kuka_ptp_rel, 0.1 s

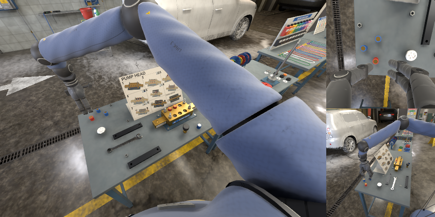R joints 105 -12 -115 69 -69 24 -23, 781 294 131, -1 -1 -100, -96 -28 1, 38, tips 0 -31 177, 15 29 178, -15 30 178. Torso joints 719. Base. Head -15 46. Camera 135 -21 695, 67 -18 -72, -26 -97 0

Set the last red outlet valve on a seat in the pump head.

PTP_REL {A1 -1.03, A2 -1.64, A3 -0.84, A4 -2.77, A5 0.22, A6 0.41, A7 -0.84}
GRIP(37.4)
